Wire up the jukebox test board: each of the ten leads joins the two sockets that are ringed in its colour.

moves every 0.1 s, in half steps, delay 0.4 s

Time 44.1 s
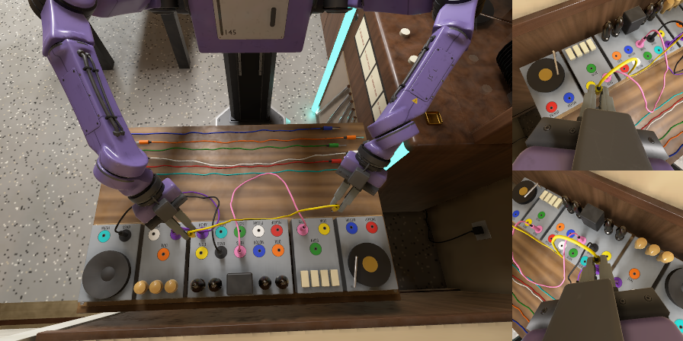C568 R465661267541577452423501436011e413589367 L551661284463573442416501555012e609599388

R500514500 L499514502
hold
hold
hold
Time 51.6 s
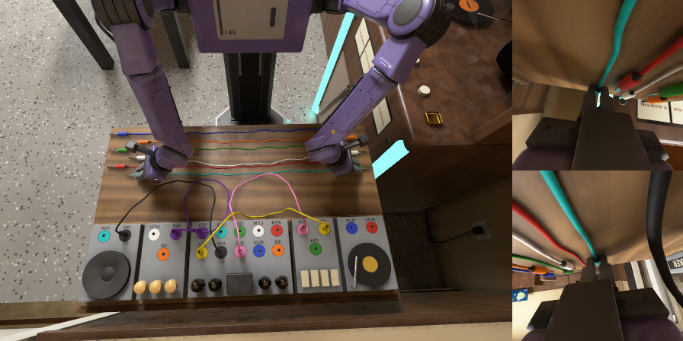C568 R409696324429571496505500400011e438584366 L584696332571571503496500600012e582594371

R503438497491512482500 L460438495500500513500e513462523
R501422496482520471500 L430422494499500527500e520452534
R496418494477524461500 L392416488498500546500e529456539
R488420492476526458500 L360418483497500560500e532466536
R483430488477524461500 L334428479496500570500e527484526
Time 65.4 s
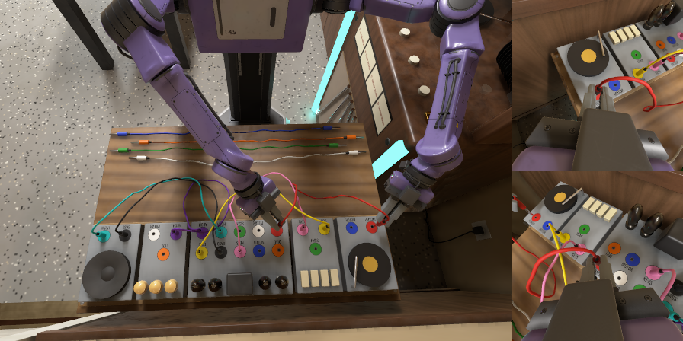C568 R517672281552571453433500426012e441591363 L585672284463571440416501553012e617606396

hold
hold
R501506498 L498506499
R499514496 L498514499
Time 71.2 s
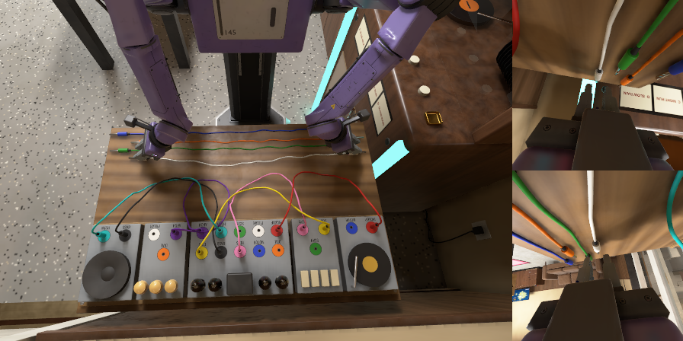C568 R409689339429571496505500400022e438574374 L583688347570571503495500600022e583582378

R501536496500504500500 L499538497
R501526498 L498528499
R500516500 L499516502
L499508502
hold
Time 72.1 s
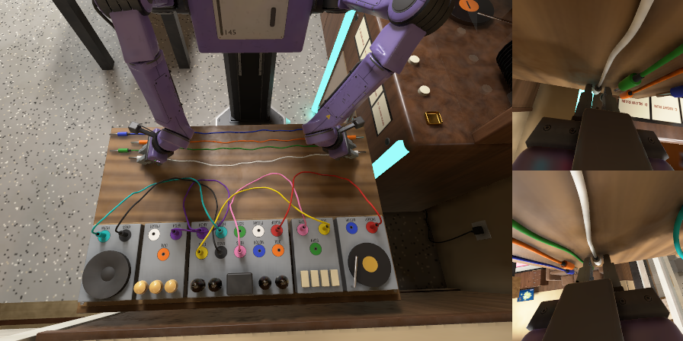C568 R409696338430571499502500400022e439579369 L583696347571570506492500600022e580587373

hold
hold
hold
R504484499 L494484500e506490508
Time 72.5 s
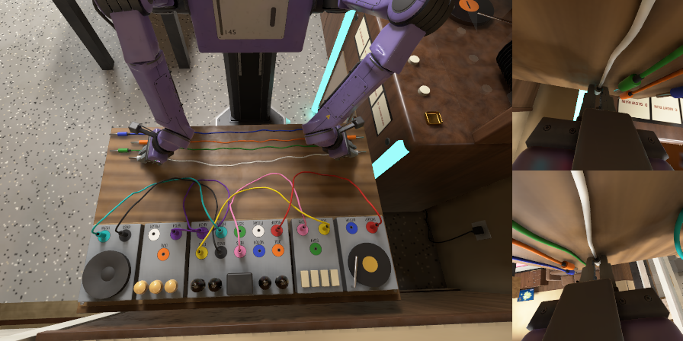C568 R409696338429571499502500400012e439579369 L583696347571570506492500600012e580587373

R507462498497502495500 L486462497499500502500e509478518
R515436494491508482500 L465436491499500516500
R522418490485516468500 L442418485498500533500
R528412484480522458500e406426574 L408412474496500551500
R536414474480522453500 L377414464493500565500e565472557
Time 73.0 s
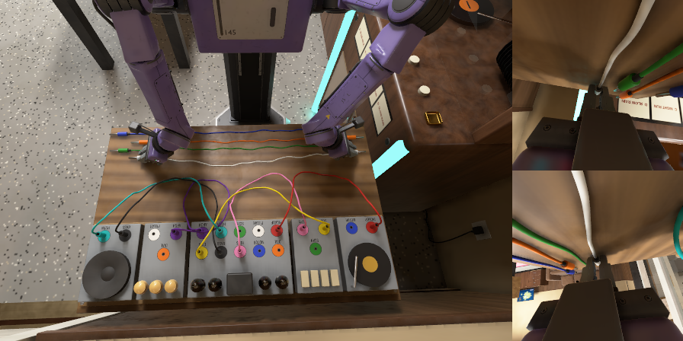C568 R410693338430572499501499400011e439578371 L582693346570571506492500600012e580586374

R539424465480522453500 L353424453492500575500e560496543
R541434459481520456500 L339434447492500582500e553516524
R540446454482520460500 L332444442493500584500e542532506
R541452452483520463500 L327450436493500586500e533544490
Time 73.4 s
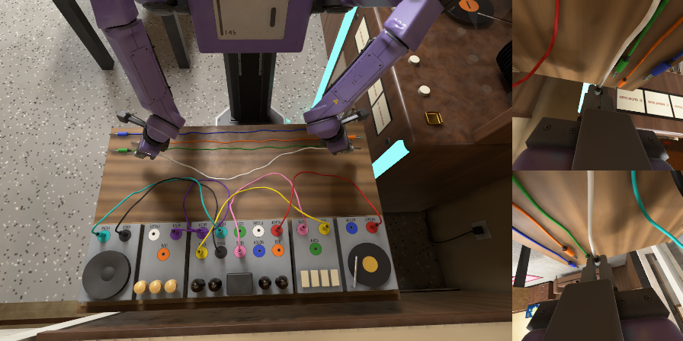C568 R413681336445583497491491401011e426566382 L570681343552585504492500600012e588579383

R541456446482520460500 L327454430491498585500e522554478
R539456439480520458500 L332456423490494587500
R537456428479522455500 L345456415487482582500
R533454420478524453500 L364454409485468577500
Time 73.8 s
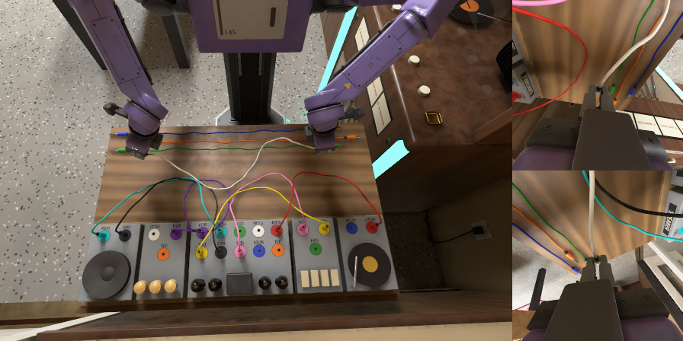C568 R421670328467594492475483405011e415563389 L540671334505600501492500600012e595582385

R530454411477526448500 L390452398482456572500
R524452401475528443500 L418452391481448565500
R518452388471530440500 L445454381479442558500
R515454379468530437500 L466456375479440550500e492514487
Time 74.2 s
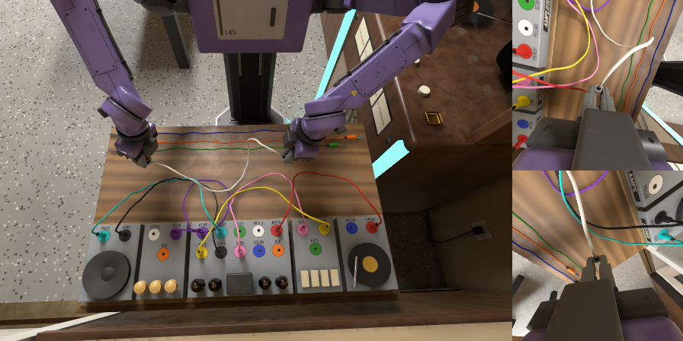C568 R426663316490598484459481411011e406565392 L515664321463592493482500598012e596590380

R511462371468532432500 L479464367482438534500e463496477
R511478367468534432500 L486478363489440520500
R507516378468534432500 L493518375493444508500
R503558396470532437500 L497558394497452503500
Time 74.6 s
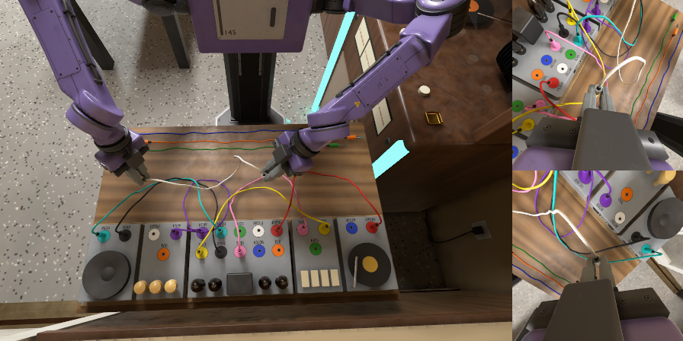C568 R430656299518593468440485422011e397572390 L506656303442575469453500588012e595594378

R498588430478524457500 L502588429497466501500
R496596461487514477500 L503596459
R499578485 L504582482
R501554496 L504558495
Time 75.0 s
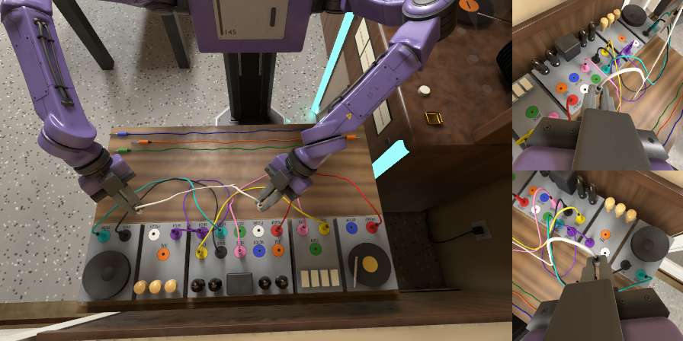C568 R431657282539578451425496434011e388586385 L504657285448571452431499573012e584592373

R502530501 L502532501
hold
hold
hold
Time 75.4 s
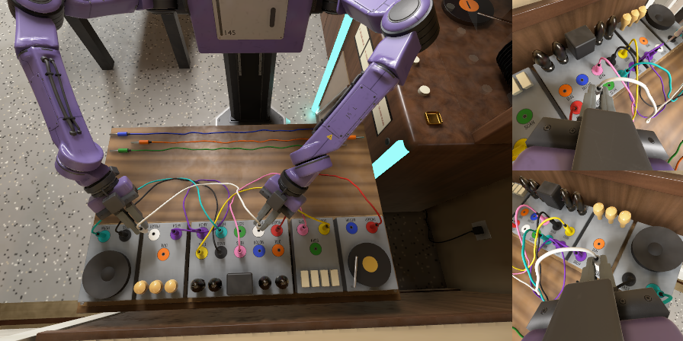C568 R431670276544571444421500439011e385597381 L505670280452570448426499567012e578596369

hold
hold
R501508503 L502508501
R503518503 L501514503
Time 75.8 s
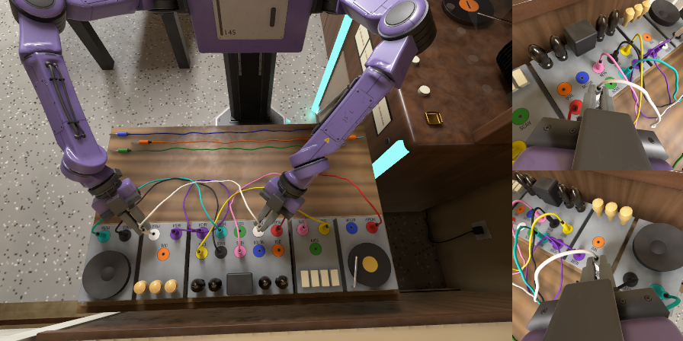C568 R431672276543571444421500439011e385598380 L505672280452571447426500567012e577596368

R503524503 L502522501
R502530501 L500528500
R500538500 L500538500
R500548500 L500548500
R500554500 L500552500
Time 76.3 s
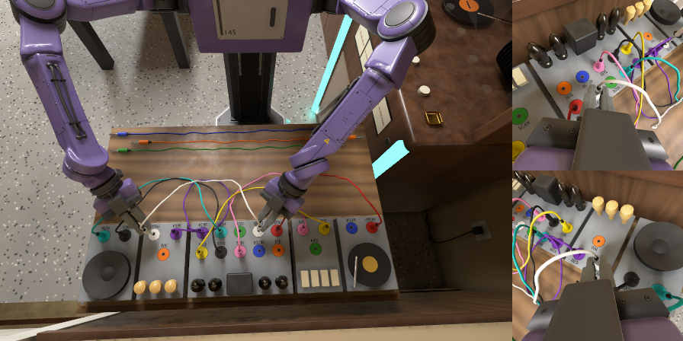C568 R431675277543571444421500439011e385599380 L505675280452571448426500567012e577597368

R499560502 L502560501
R499558502 L500556500
R500560500 L500560500
R500552500 L500552500
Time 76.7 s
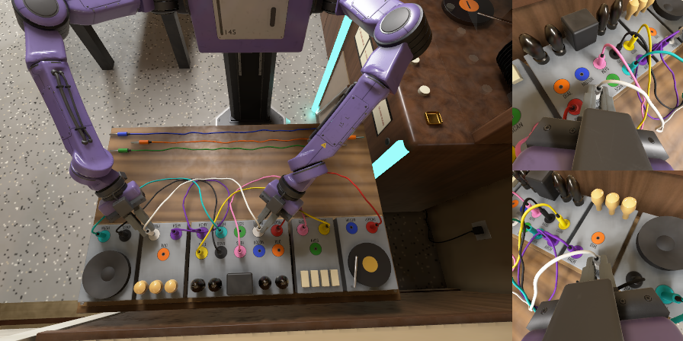C568 R431680277543570443421499439012e385602378 L505680280452570447426500567012e576600367

R500540500 L502538501
R500522500 L502520501
R500504500 L502504501
R500500500 L502500501
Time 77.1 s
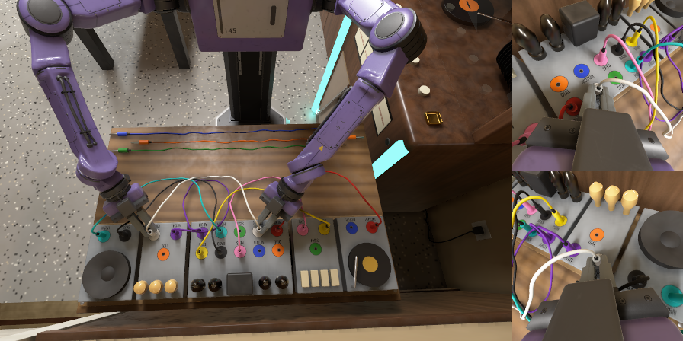C568 R431683277544568441420499439012e384606378 L505683280451568445425500567012e574602366

hold
hold
hold
hold
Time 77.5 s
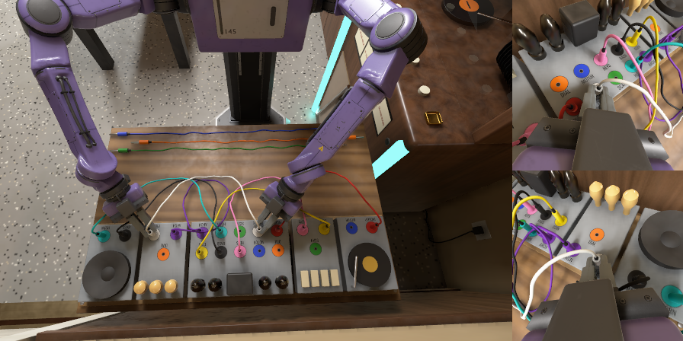C568 R431683277544569443421500439012e384605378 L505683280451569446426500567012e575601366

R499500502502500501510 L502500501501500498510
hold
hold
hold
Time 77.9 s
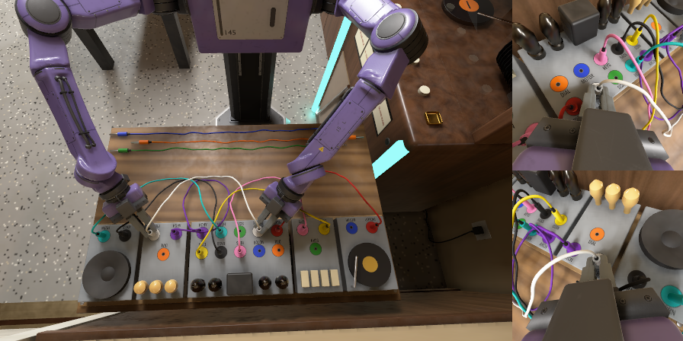C568 R431682277544570444421500439012e385604378 L505683280452570447426500567017e575601366

R499494502 L501492503
R498482506498500499500 L504478506
R491460514 L514456515499500502500
R484438524 L524432529e541454530
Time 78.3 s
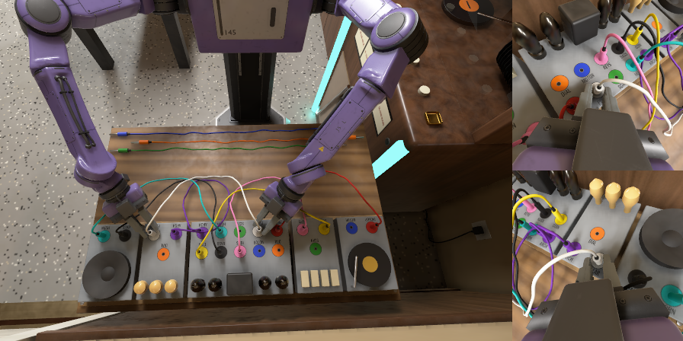C568 R431683277544571444421500439022e385603378 L505683280453570447426500567022e575600366

R477418539506496506500 L537412546501504490500
R468402553520488521500e500420544 L553396564504512470500
R458398570534478539500 L568396581509518448500
R446402585542472550500 L580404596511522434500
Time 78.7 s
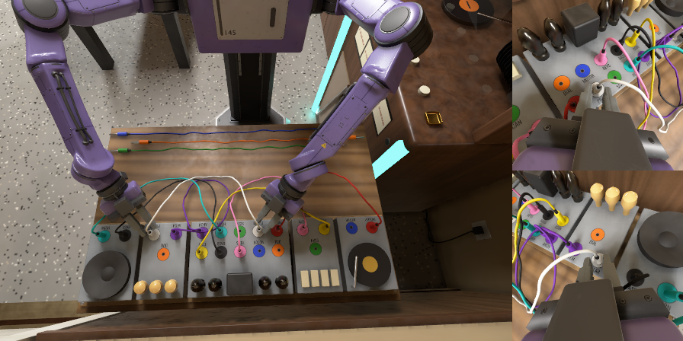C568 R430678279544570444421500439022e383600381 L507677282452570447426500567022e578596369

R438416598547468556500 L588422609516522425500
R433430608546464559500 L596438616519522422500
R427450617545460561500 L601458622523520419500e489424572
R427468623543458561500 L603474627527518418500e480434567
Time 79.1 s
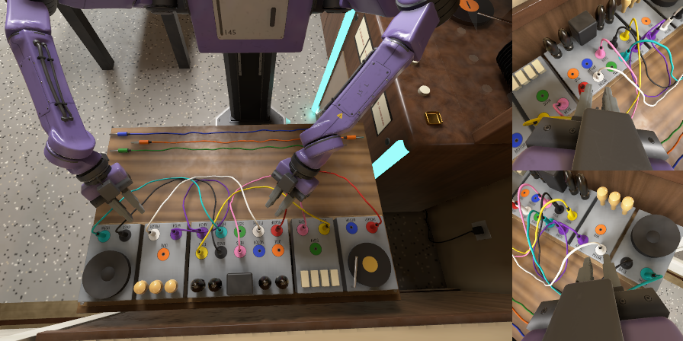C568 R424662288537583458427497431022e385587388 L516661293465580452432513572022e584581379

R426490627541456562500 L607492628529516419500e471442556
R426508627536454564500 L607506628535516421500e461452546
R429530626531454565500 L606524626538514424500e455462529
R433548621526454568500 L602540624544514426500e446474511
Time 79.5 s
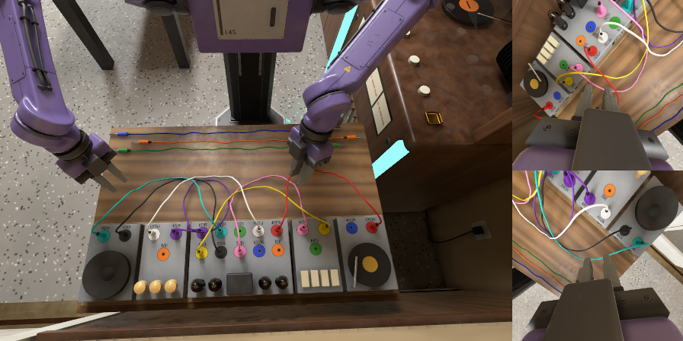C568 R414653306513598485444495417022e389576393 L532653312497593463451531582022e583568391

R438566612522454568500 L599558619547514427500e435486487
R445584602519454570500e547474486 L594576611549516430500e424504462
R453600585517454571500e567486451 L583596599552518433500e411528432
R462614570514456572500e595504409 L570614582554520434500e397558405
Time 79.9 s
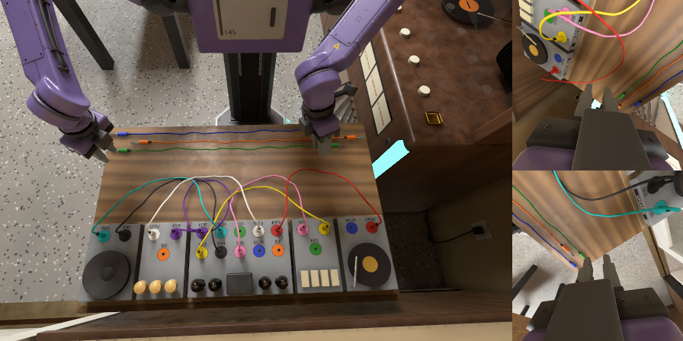C568 R402658329476597502471495404022e393569399 L550657334538591481474530592022e577561397

R475616551509464562500e600526390 L553620564547516446500e401580398
R485608533505476542500 L534616543533512465500e425584410
R494588519 L521594526e454570436
R498560512502494507500 L510566516507504492500e475550460
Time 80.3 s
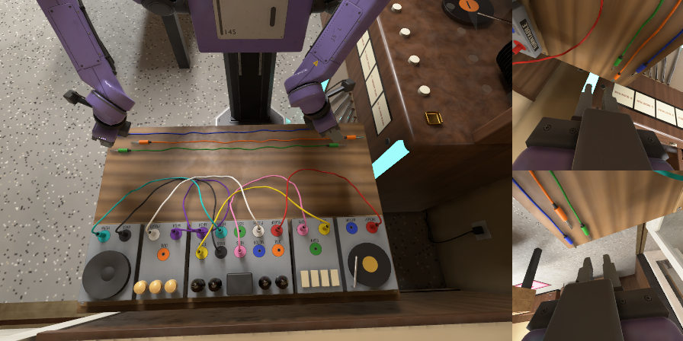C568 R394674342440580501496498400022e402566394 L564672349568573499491510599022e564564389

R499536508 L503538509e489530477
Le495516490
L500508500
hold
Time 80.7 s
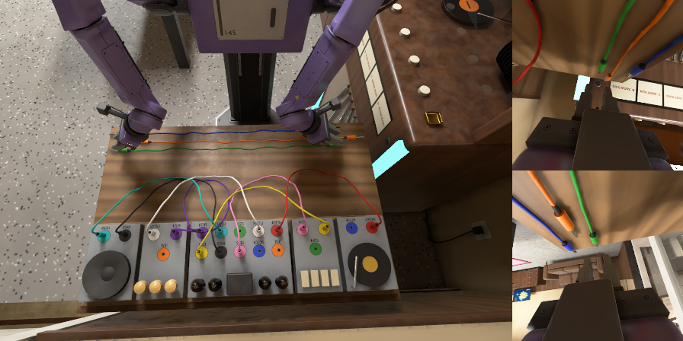C568 R393687345430571497504500400022e412572379 L567686353577564504495500600022e554576377

hold
L500500500
hold
R499508497 L501510498
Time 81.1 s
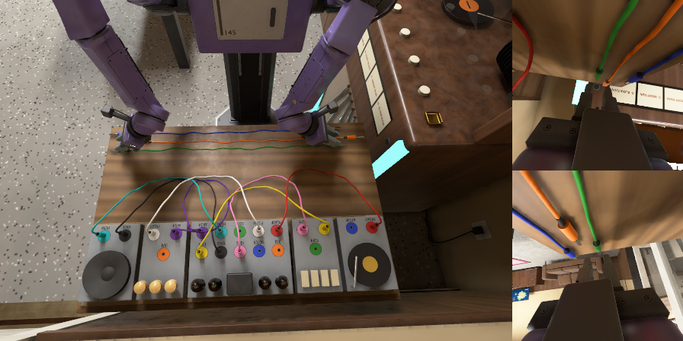C568 R393689346430571497505500400022e412574378 L567688354577564503496500600022e554578375

R497526495499500502500 L501526496499500502500
R496538492 L501538496
R498540493499498502500 L501540496
R499532497 L499532497
R500520500 L498520499
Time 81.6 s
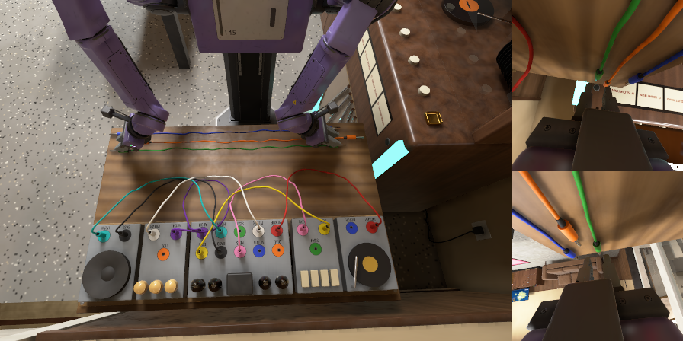C568 R392691345429571497505500400022e412575377 L567690354577564503496500600022e553579375

R500510500 L499512502
hold
hold
hold
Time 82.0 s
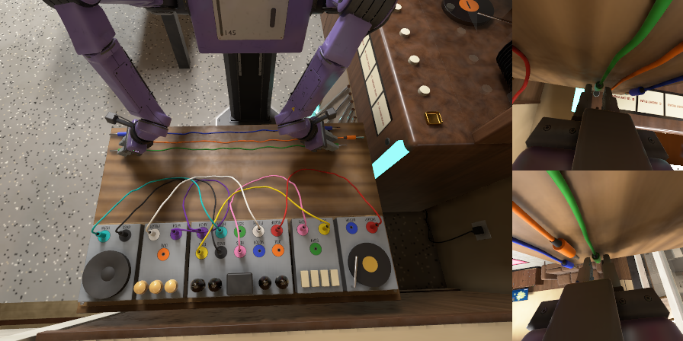C568 R392695344429570496506500400022e414579373 L567695353577564503496500600022e552583372

R500500500500500500478 L500500500500500500478
hold
hold
hold
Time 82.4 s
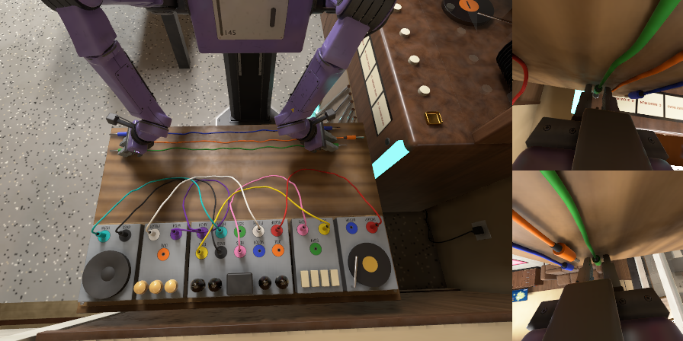C568 R392696345429570496506500400022e414579373 L567696353576564503496500600022e552583372

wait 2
R506482500 L496482499
R517462499499500497500 L491460497497498503500
R542436495501500485500e480450548 L482436492488488511500e526444536
R570420492501500471500e456442570 L475418487479478520500e542430550
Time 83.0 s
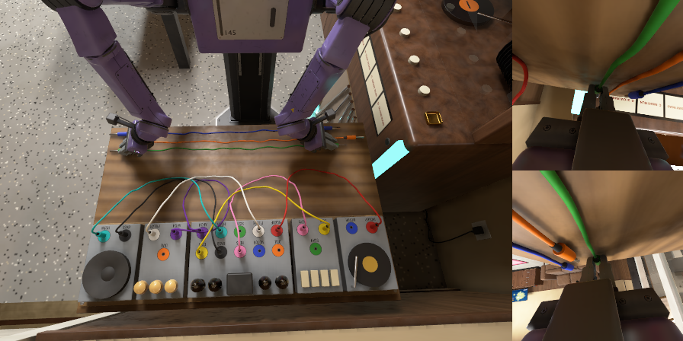C568 R392696345429570496506500400011e414579373 L567696353576564503496500600012e552583372

R608414485503500453500e434448584 L466412476472472527500e548428558
R638418476504500438500e427466579 L458414467467468529500e546436559
R664428470505498428500e429490561 L454424460467468529500
R680438467507498422500e436510536 L452436455470470528500
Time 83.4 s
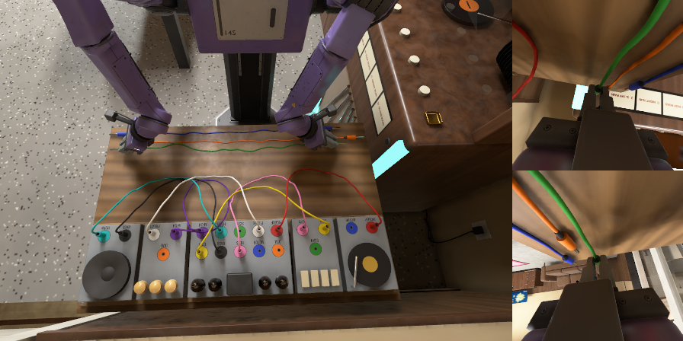C568 R398688344434575496506500400011e412573379 L565688352573568503491505599012e555576376

R689448464506498420500e444528509 L453446451470472526500
R693456463506500418500e454542487 L452454448472472527500
R693460457506500418500e463554471 L452458440470472526500
R692460450505502415500 L454458430470470528500
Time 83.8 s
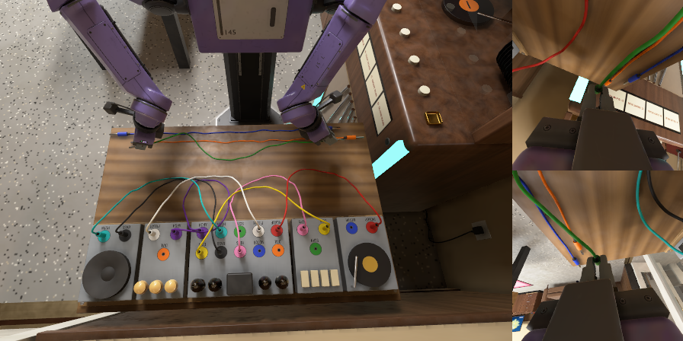C568 R421676340464593497506499400011e401569389 L558675346561580502472519594012e562567385

R686460440502514417500 L458456417464466532500
R675458430500526418500 L461454401461462535500
R656456417496542423500 L469452384455458540500
R633454405494550429500 L476452370450454542500e523508493
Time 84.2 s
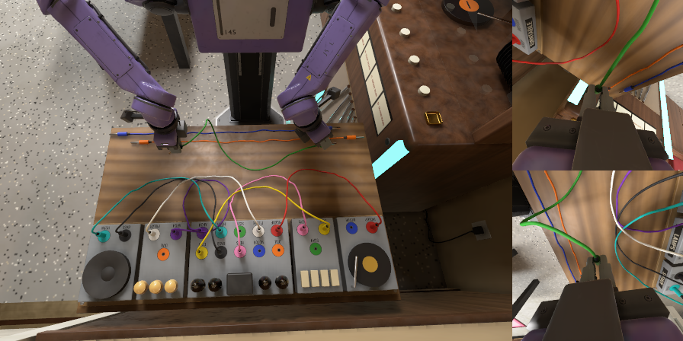C568 R452670333506600500506500400011e396576386 L550668337548587497455528585012e564565388

R600456396490556436500 L486452358447452546500
R570458390489556446500 L493454350446450549500
R549462385487556458500 L501458344444448549500
R536466384490554472500 L504462341444448549500
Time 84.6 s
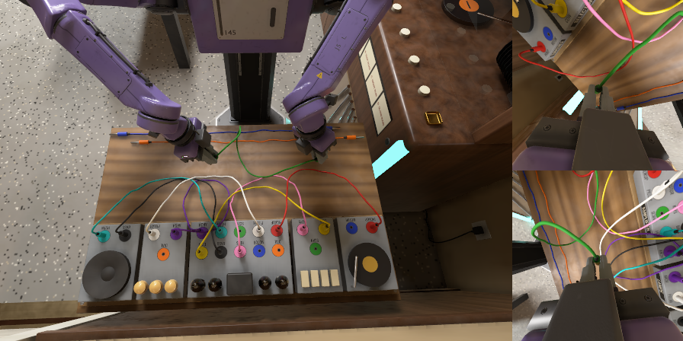C568 R480662319550586492485499401011e396584379 L544659317529594483428533561012e566565388

R530472377492552485500 L507468340444448549500e494532466
R525486373496550492500 L508484343444448549500e484540459
R520526382497546497500 L507528363448452544500e468546451
R512566399498540499500 L505574390454460537500e446552448
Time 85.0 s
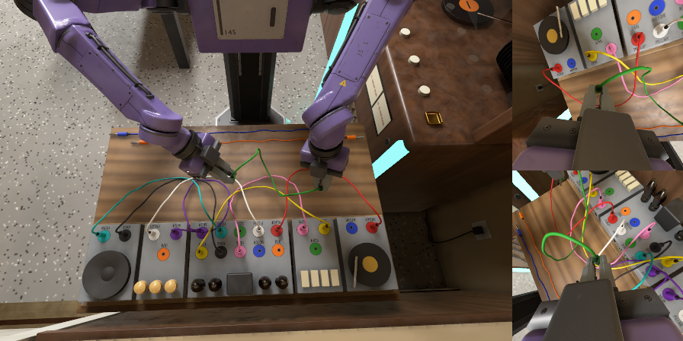C568 R488655301562573470456500410011e399586375 L543653293511591461407524528012e568568385

R506592430498528499500 L501602429468474525500
R501598460 L498608461
R497580484 L499584485
R499554497 L498560499
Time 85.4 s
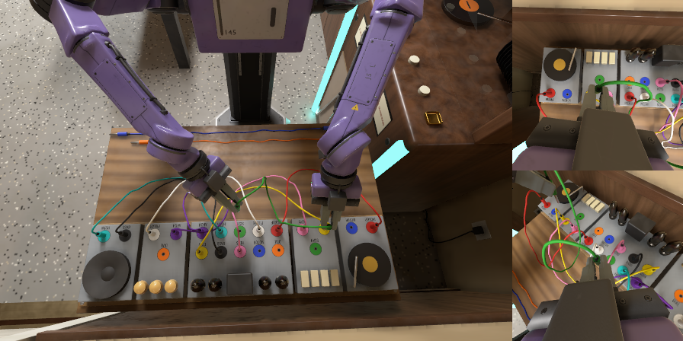C568 R491658284555571456438500422011e413585369 L544656273504581442400506501012e564575378

R499530502 L501532503
R499514502
L499506502
hold
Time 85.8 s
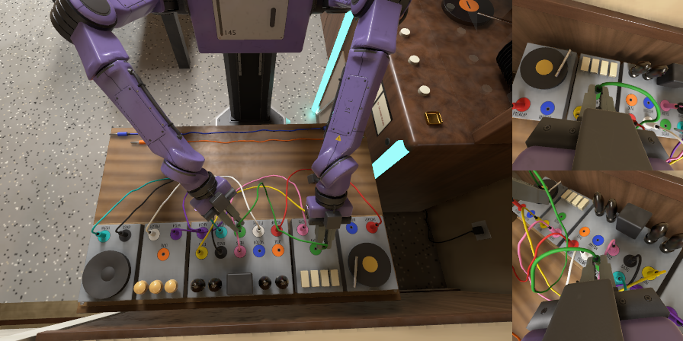C568 R491671279552571452433500426011e418591365 L544671268503577436400499495012e557582372

hold
hold
R500506500 L497508501
R500512500 L497516501
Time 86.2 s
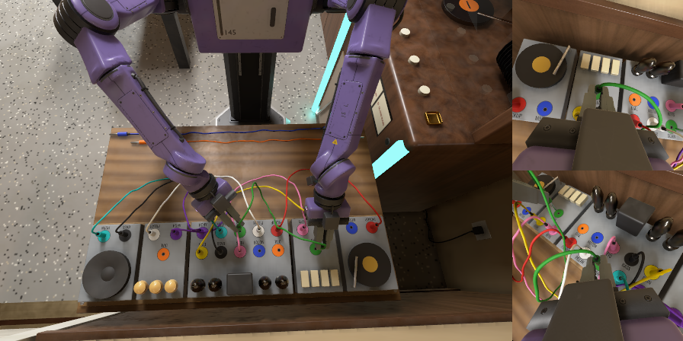C568 R491673280552571452433499426011e418592364 L544672268503577436400499495012e556583372

R500520500 L497524501
R501526498 L498528499
R500536500 L500540500
R500548500 L500548500
R500554500 L500556500
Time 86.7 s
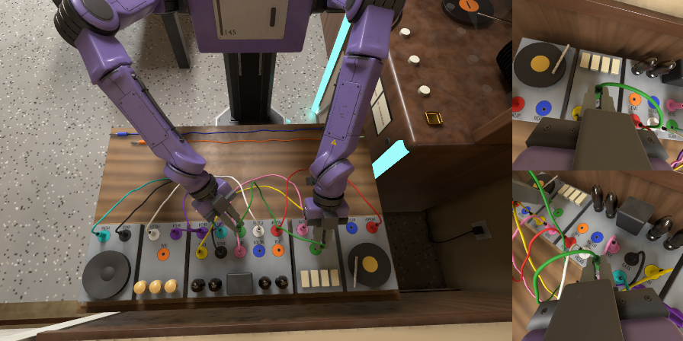C568 R491674280552571452433500426011e418593364 L543674268503577436400500495012e555584371

R500558500 L499564502
R500556500 L500562500
R500554500 L500566500
R500548500 L501558498
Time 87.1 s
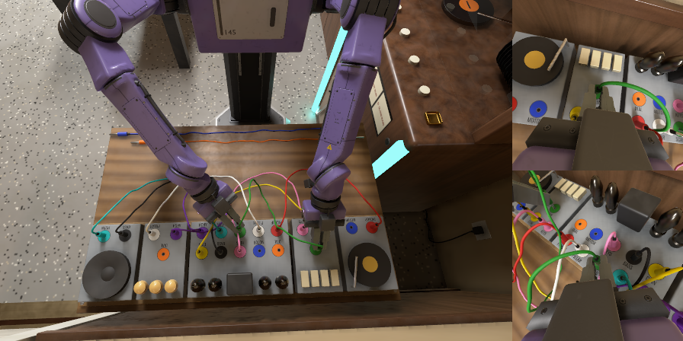C568 R491679280552570452433499426011e418597362 L543678268503576435400500495012e552587369

R500538500 L501542498
R500522500 L500524500
R500504500 L500506500
R500500500 L500500500
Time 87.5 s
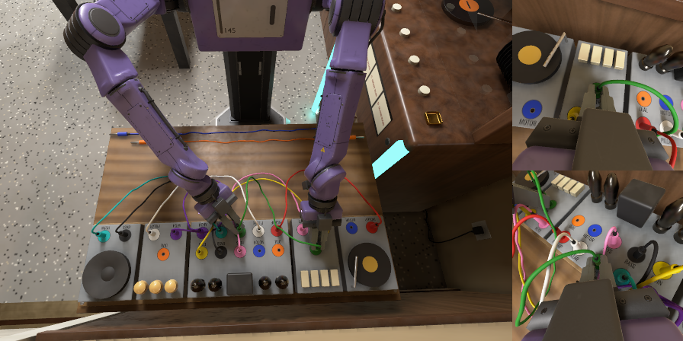C568 R491682279553568450432499427012e418600361 L543683269504574433400500494012e548590368

hold
hold
hold
hold
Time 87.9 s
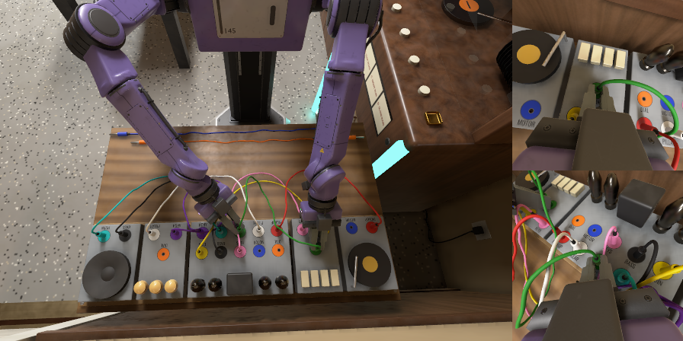C568 R491683279553569451432499426012e418599362 L543683269504575434400500494012e549589369

R499500502501500503510 L500500500500500500510
hold
hold
hold
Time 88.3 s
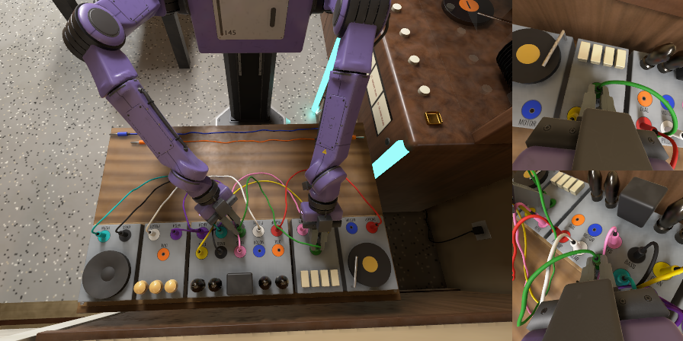C568 R491682279552570452433499426012e419598362 L543683269503576436400500495012e551588369

R500492500 L504496501
R494478504501500498500 L502482507
R485454514499500497500 L502458520
R473428525 L504430533
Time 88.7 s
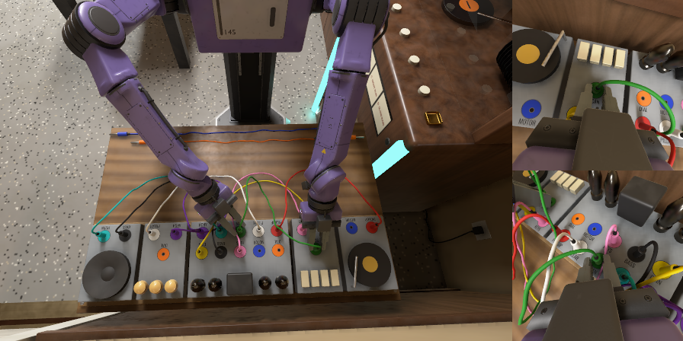C568 R490682280552571452433499426022e419598362 L543682269504576435400500494022e550588369

R455410542502498507500 L510410554505506491500e531418552
R434398558508492521500e460406565 L519398576514516477500e556410565
R416400575515486539500e467400575 L527398595525526462500
R404410586520480553500e475406580 L537406611536534449500
